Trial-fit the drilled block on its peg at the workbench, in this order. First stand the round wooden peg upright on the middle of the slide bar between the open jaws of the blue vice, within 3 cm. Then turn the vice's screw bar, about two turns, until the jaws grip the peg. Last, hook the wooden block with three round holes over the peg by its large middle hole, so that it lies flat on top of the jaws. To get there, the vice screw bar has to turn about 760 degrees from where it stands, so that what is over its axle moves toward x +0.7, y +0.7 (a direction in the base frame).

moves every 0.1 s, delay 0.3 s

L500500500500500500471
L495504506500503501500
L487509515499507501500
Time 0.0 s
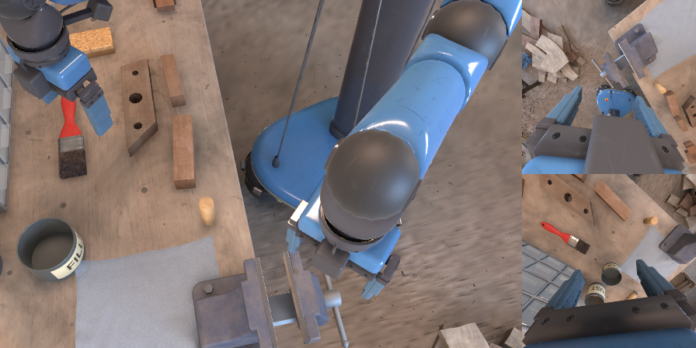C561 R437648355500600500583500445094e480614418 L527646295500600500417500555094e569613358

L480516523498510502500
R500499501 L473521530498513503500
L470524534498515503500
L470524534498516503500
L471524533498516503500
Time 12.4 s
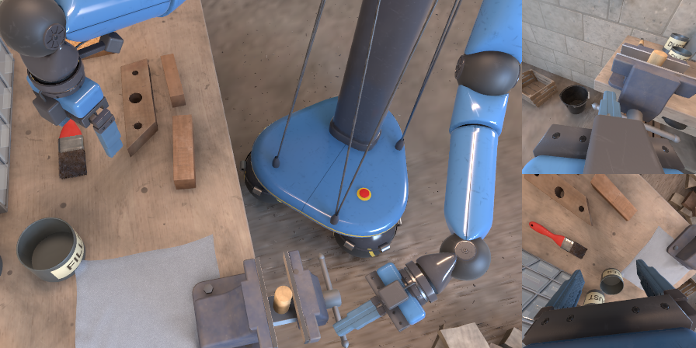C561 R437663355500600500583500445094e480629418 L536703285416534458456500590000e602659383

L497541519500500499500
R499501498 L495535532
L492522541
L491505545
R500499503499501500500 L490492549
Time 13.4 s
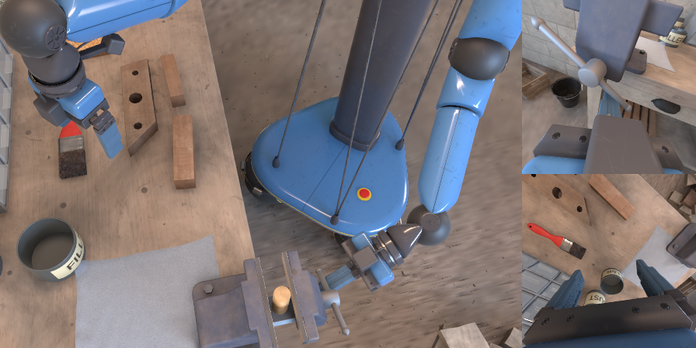C561 R437665357502600499579498439094e479631421 L531716310416535458455500589000e606666406

R495513517497517496500 L502461469
R495513518497517496500 L505475460
R495512517497517496500 L507490455
R495512516498517496500 L509507455
R496513514498517496500 L509520455
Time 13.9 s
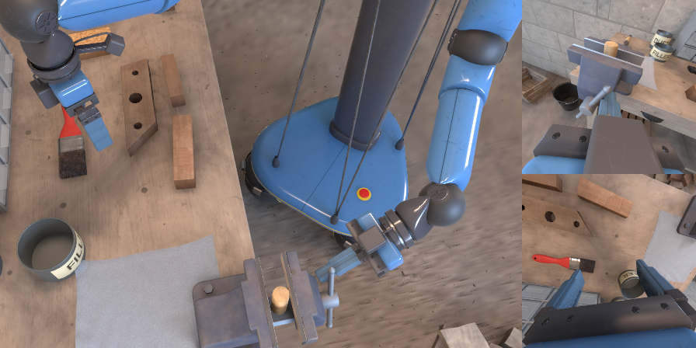C561 R434672365507599493556490418094e478638429 L530698306416535459456500590000e605665405

R497512512498517496500 L508534466
R498512513498517496500 L507544480
R497512514498517495500 L500548498
R497511516498517495500 L496545515
R498510517498517495500 L493535531
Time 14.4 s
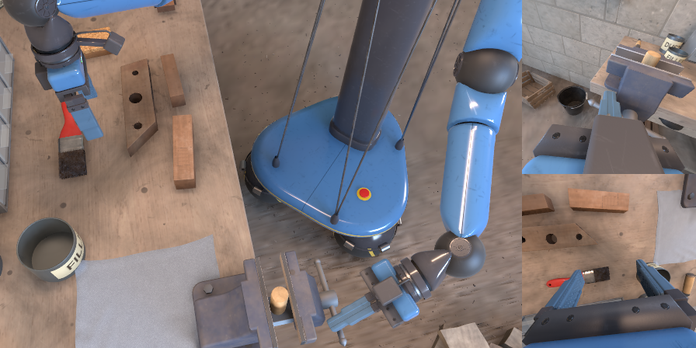C561 R431678375511598484526482405094e479644437 L534703287415534460457500590000e602658383

R499509518498517494500 L492523541
R500507517498517494500 L492507545
R501507518498517495500 L490494549
R501507519498517495500 L489478545
R501506518497516494500 L490462532
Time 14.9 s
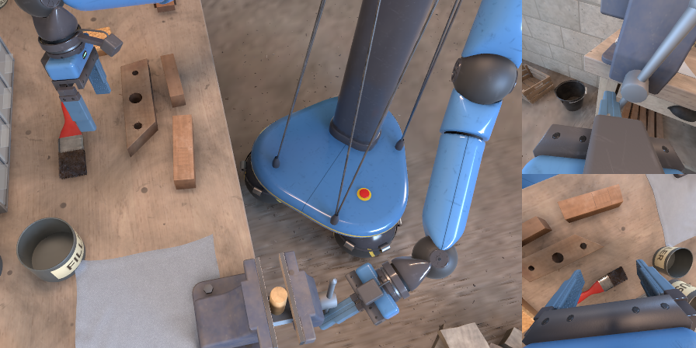C561 R430684383514596477491478403094e481650446 L532722294416534458455500589000e600659384

R500506517497516493500 L493455516
R502507515498516493500 L497454501
R503506515498516494500 L500455484
R503505516498517494500 L502460471
R504504516498517493500 L505473461
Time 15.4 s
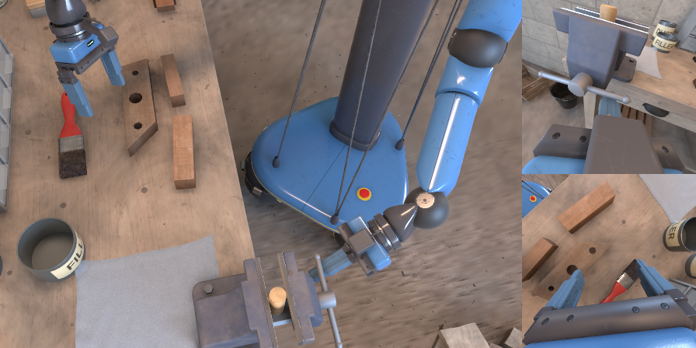C561 R431688393516593467455477414094e486656457 L528708312416536458455500589000e606666408

R505504515498516493500 L508489455
R505503513497516493500 L508506455
R506503511497516492500 L509518455
R507503510498515492500 L508532466
R507503511498515492500 L507543480
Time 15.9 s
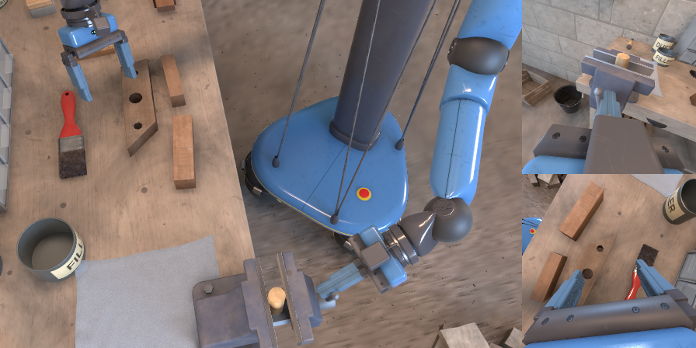C561 R432690401516590459430481431094e490660463 L530696298415535460457499590000e603663396

R498499495501496502500 L496501499501501500510
R494498492 L496499503501501501505
L498499502500500500500
hold
R501499501
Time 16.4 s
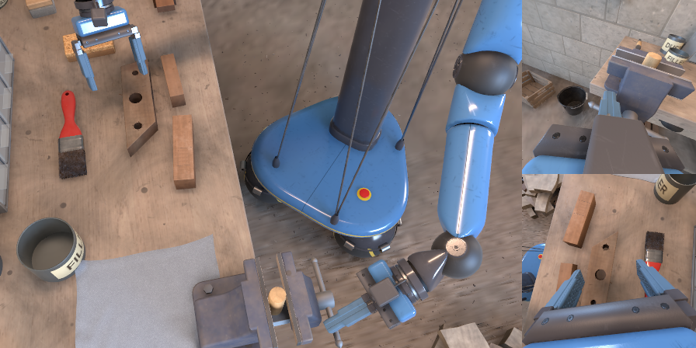C561 R434691404515587454419484443094e493661466 L532700287415534460457499590000e602660386

R500499502 L498499506
R500499501 L501498503
L504500501
R500500500 L507501501500500501500
L507500501
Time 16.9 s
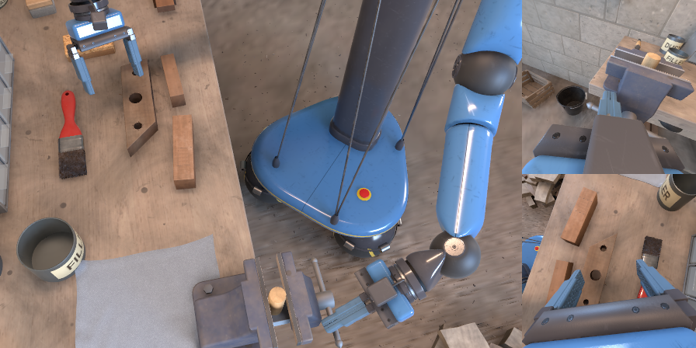C561 R434691404516588455420485443094e493661466 L531700287415534460457499590000e601660386

L503499500499500500500
L501500500
R500500500
R500500501500501500500 L500501499
R502503505499504498500 L499505497
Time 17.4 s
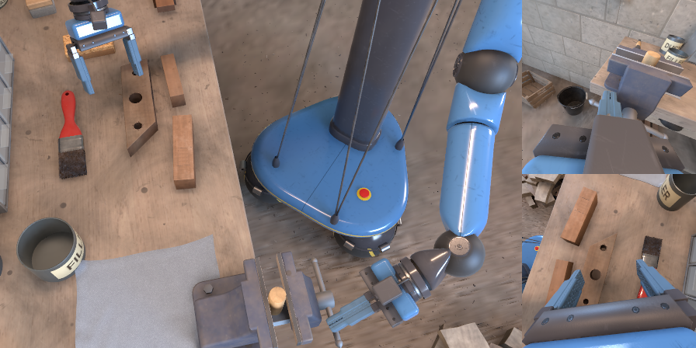C561 R434691404516588455420484443094e493661466 L534701288415534459457500590000e602660386

R504506508498509496500 L498511495
R505509511498513494500 L498518495
R506511513498514492500 L497525496
R506512513498515492500 L497531501
R506512512498515493500 L496533507
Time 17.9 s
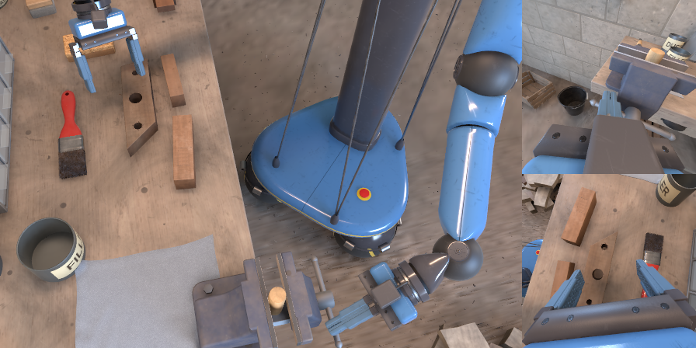C561 R435693407515586452414487451094e497663469 L533704286415533459457500590000e601658383

R505510510498513494500 L496532514
R504507508498510495500 L496527521
R502503505499505497500 L495520528
L494513532
L492505537
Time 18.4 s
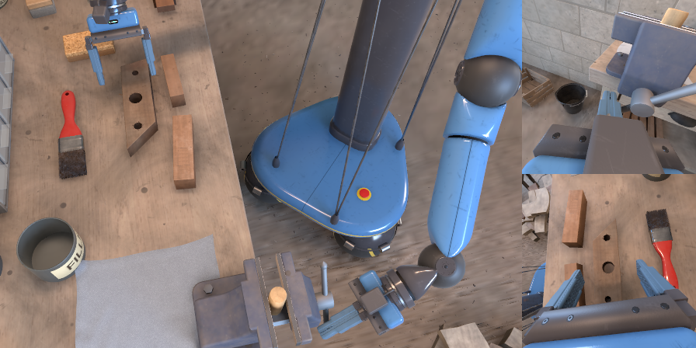C561 R438699413513583445404497474094e504665474 L531717289415533459457500590000e599656378

R499500500 L491496537
L491491533
R499501501 L493487526
R500500501 L495485518
L495486512
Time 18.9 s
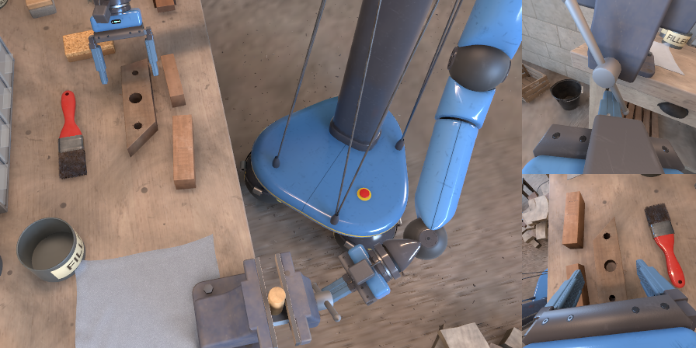C561 R439699414512582444402500478094e505665474 L529722306415534459456499590000e602664398

R500500500 L496489507
L497492505
L497495505
L497496504
hold
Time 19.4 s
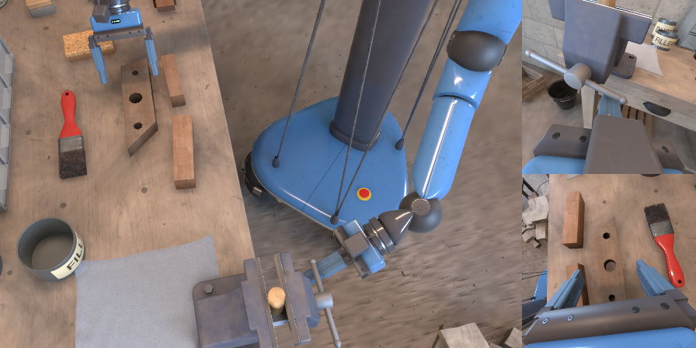C561 R439700414512582444402500478094e505665474 L527716312415534459456500590000e605666405

hold
hold
hold
R499500502
R499500503
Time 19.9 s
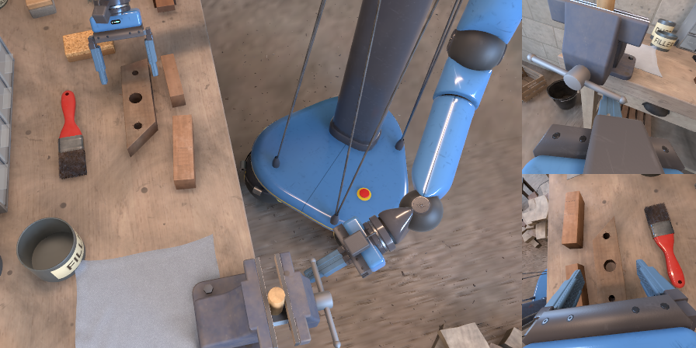C561 R438700414512582444402500478094e505665474 L527715312415534459456499590000e605666406

hold
hold
R500501501500500500484 L499498504
R502510499500501500500 L510501504
R503520497500502500500 L524504505500501500540
R504522496500502500500 L539502506500500500540
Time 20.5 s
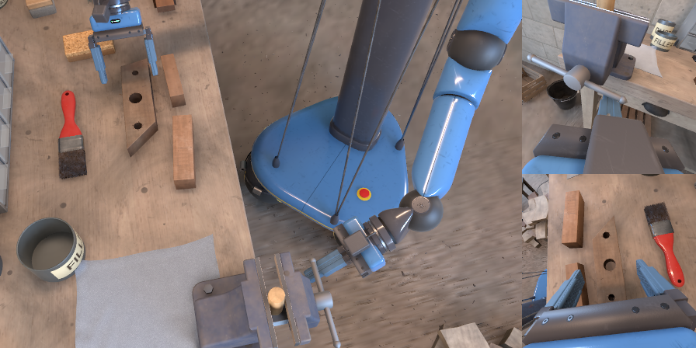C561 R438700415512582444402500478094e505665474 L527715312415534459456499590000e605666406

R504520495 L546500507500500500540
R503518495500501500500 L542500506500500500540
R501516496 L532500504499500500540
R500510497 L517499502499500500540
L504499501500500500540
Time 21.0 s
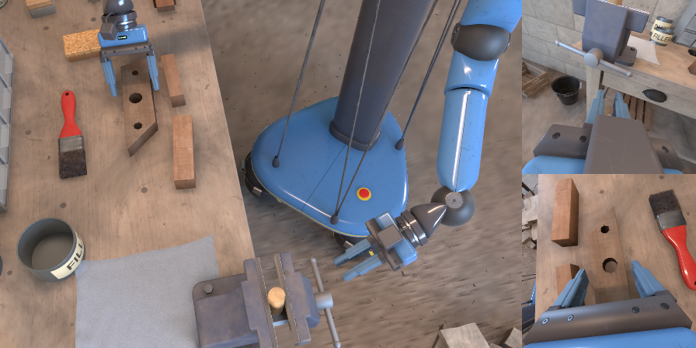C561 R440711412511582444402500481078e508666475 L546716316415534460457499590034e609667413

L499499500500500500531
R500499501500500500460 L500500500
R501500500500500500460
R501500500500500500460
hold
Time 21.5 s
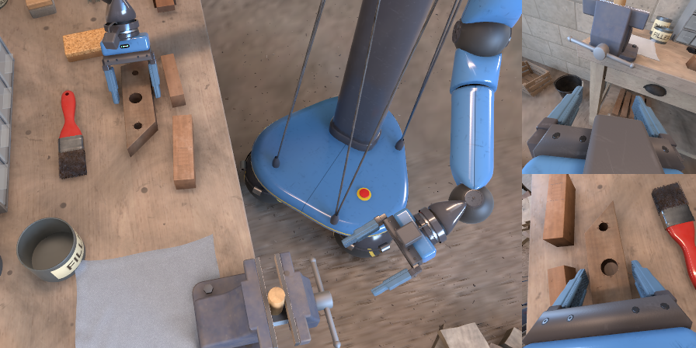C561 R440713412511582444402500481078e508666475 L551716317415534459457500590094e610667414

R500499500500500500460
R500499500500500500490
R500499500500500500490
R500499500500500500490
hold
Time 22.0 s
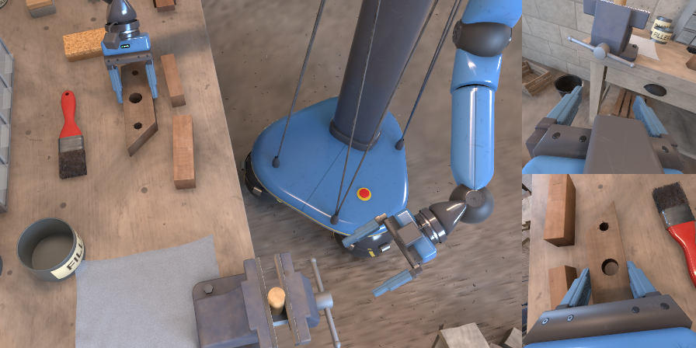C561 R440713412511582444402500481063e508666475 L551716317415534459457500590094e610667414

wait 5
R500499499
hold
R500498499
hold
hold
R501485500
R502469498
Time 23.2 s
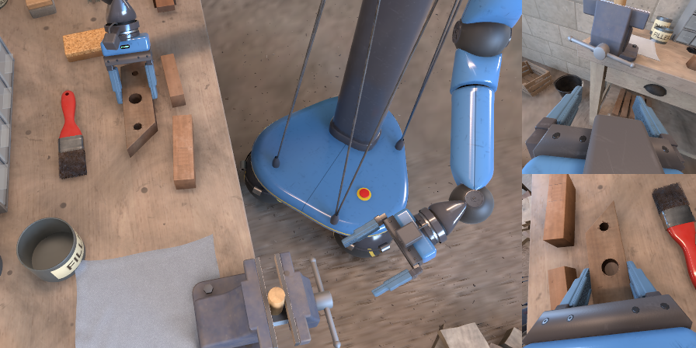C561 R440713411511582444402500481063e508666475 L551716317415534459457500590094e610667414

R504457495
R507450490
R511450484
R514453478
R519462470
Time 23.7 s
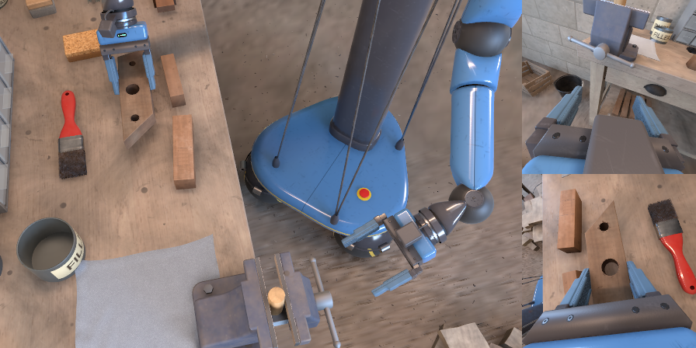C561 R441699409510582444402500481063e507666474 L551716317415534459457500590094e610667414

R523472462
R526483457499499500500
R528489456
R529492455
R529492455
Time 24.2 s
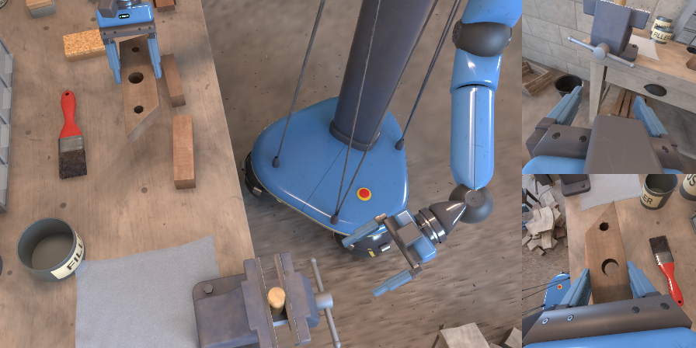C561 R451679393510582444402500481063e504664467 L551716317415534459457500590094e610667414

R529493455
R528493455
R528493455499499500500
R528493454
R528494455
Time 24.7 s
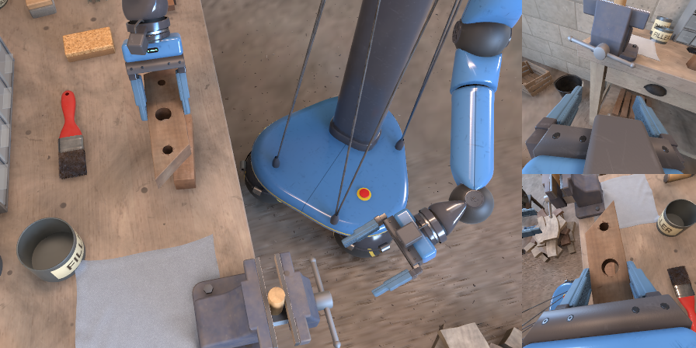C561 R467675369511582444402500481063e504662457 L551716317415534459457500590094e610667414

R528494455
R529495454
R529497455
R528498455500499500500
R528499455
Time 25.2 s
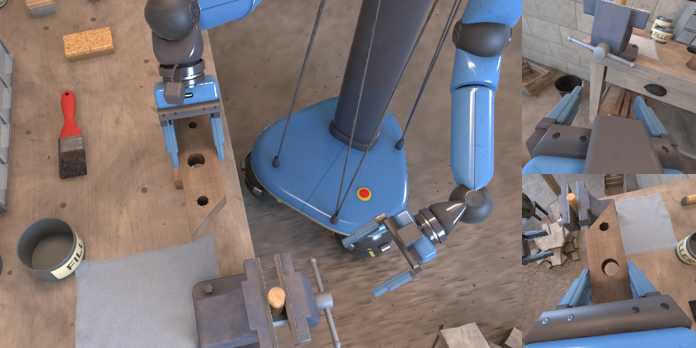C561 R483672343511582444402500480063e506657442 L551716317415534459457500590094e610667414

R528500455
R528502455
R528502455
R527502456
R523501462
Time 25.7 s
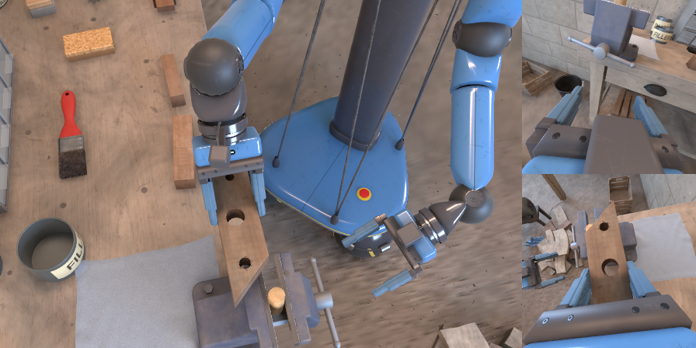C561 R500673318512582444402500479063e510647424 L551717317415534459457500590094e610667414

R518501470
R509500484
R502499496
hold
hold
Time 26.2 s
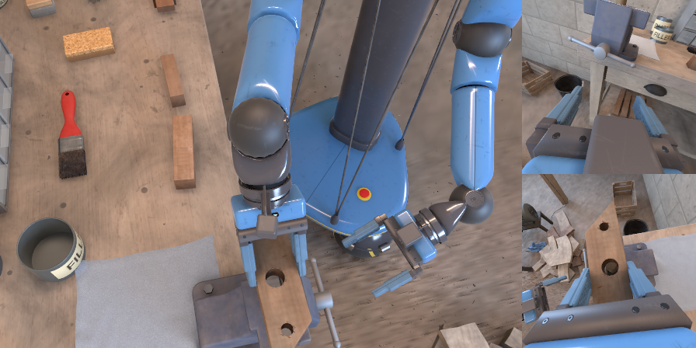C561 R512674299512582444402500479063e514635411 L551717317415534459457500590094e610667414

hold
R500499500
hold
R500499499
hold
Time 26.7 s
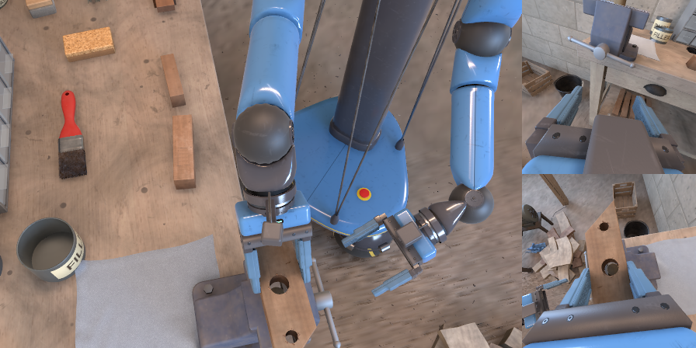C561 R513674298512582444402500479063e514634410 L551716317415534459457500590094e610667414

hold
R500499501499500500500
R500499501
R500501501
R499504501
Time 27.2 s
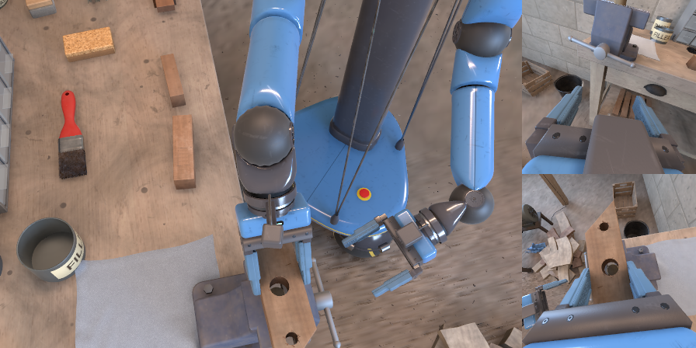C561 R513675297512582444402500479063e514633410 L551717317415534459457500590094e610667414

R498506501
R499506500
R500505500
R500505501
R500507501
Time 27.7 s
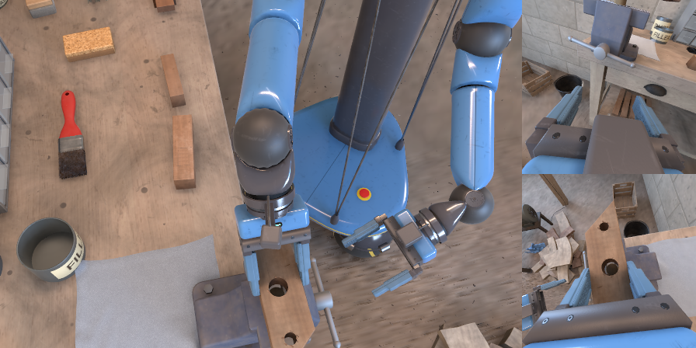C561 R512677298512582444402500479063e514634410 L551717317415534459457500590094e610667414

R500509501
R500507501
R500503501
hold
hold
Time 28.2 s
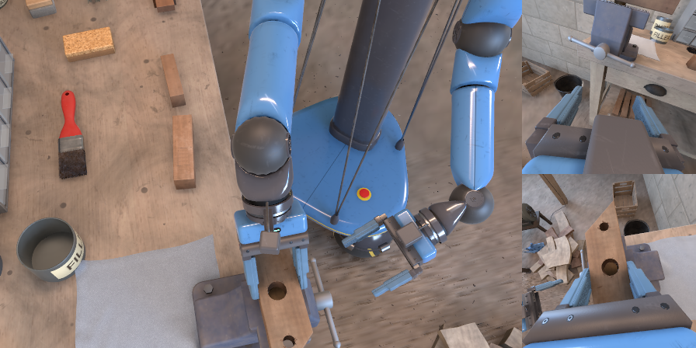C561 R512681298512582444402500479063e514634410 L551717317415534459457500590094e610667414

R500501500500500500519
hold
hold
hold
hold
hold
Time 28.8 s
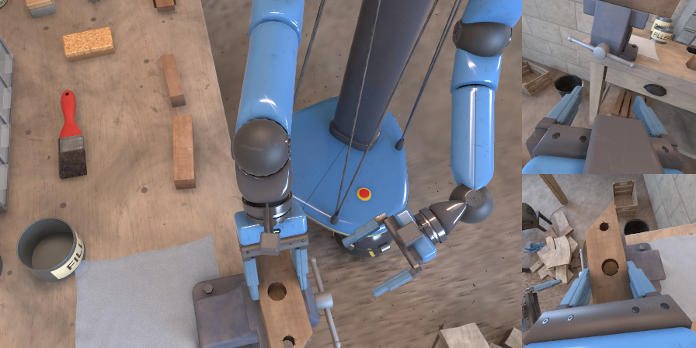C561 R512682298512582444402500479065e514634410 L551716317415534459457500590094e610667414

R500494502
R499485505
R498477509500500500512
R497473514
R496471519
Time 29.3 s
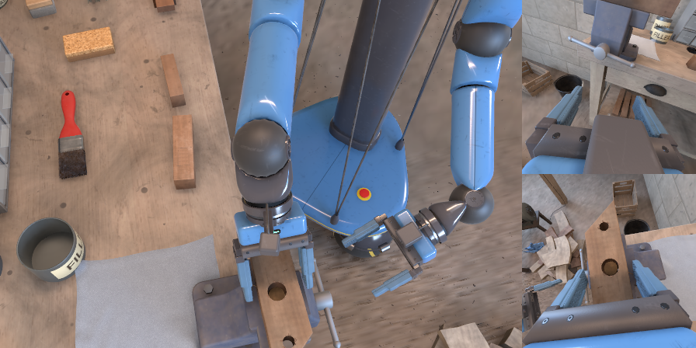C561 R512682298512582444402500479082e514634411 L551716317415534459457500590094e610667414

R496469523
R496472524
R496477520
R498484513
hold
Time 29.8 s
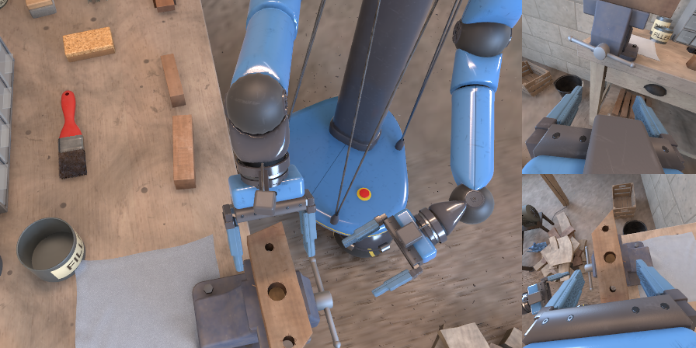C561 R510665308512582443402499479094e513642417 L551716317415534459457500590094e610667414

R500499501
hold
hold
hold
R500499500
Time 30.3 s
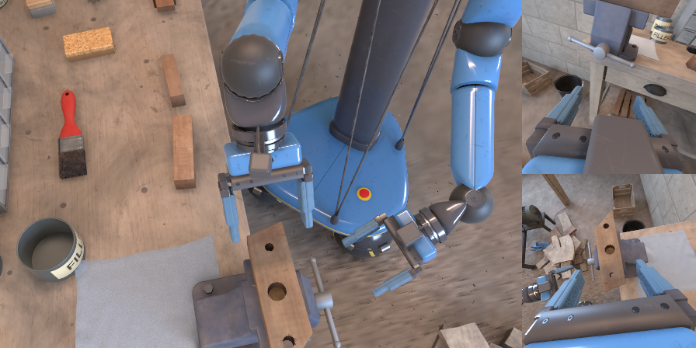C561 R509660312512582444402500479094e512643419 L551716317415534459457500590094e610667414

hold
hold
hold
hold
hold
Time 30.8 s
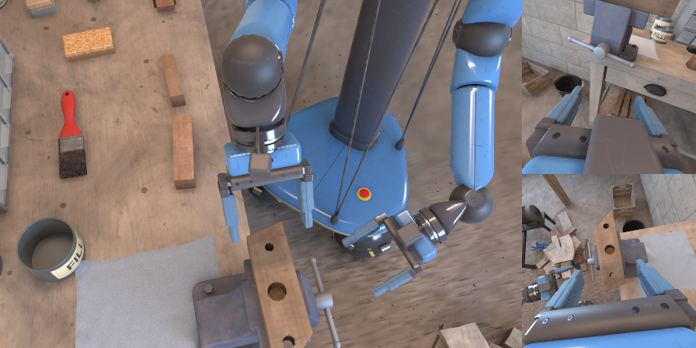C561 R509660312512582444402500479094e512643419 L551716317415534459457500590094e610667414

hold
hold
hold
hold
hold
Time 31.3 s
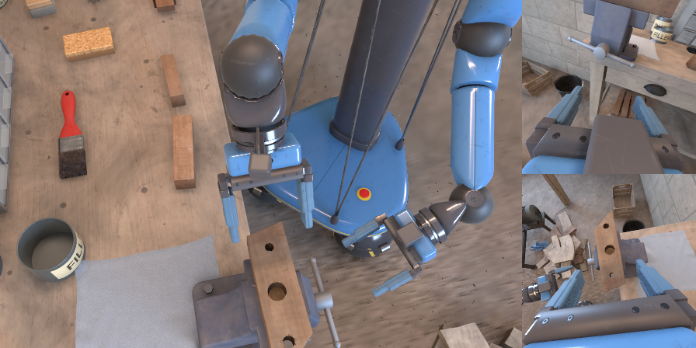C561 R509660312512582444402500479094e512643419 L551716317415534459457500590094e610667414

done
